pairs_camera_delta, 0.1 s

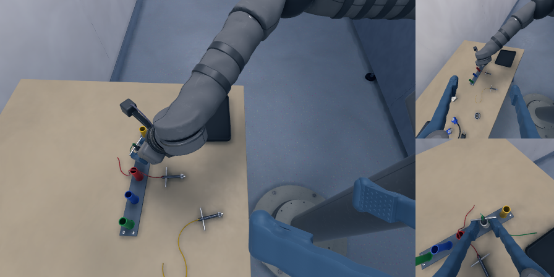R -176 30 605, -52 19 83, 39 -81 44, 28. L 99 63 191, -51 -14 85, 86 -8 50, 124. Camera 606, -1 -48 -88

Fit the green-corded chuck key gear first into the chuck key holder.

R: position x=+3 y=+6 z=+9
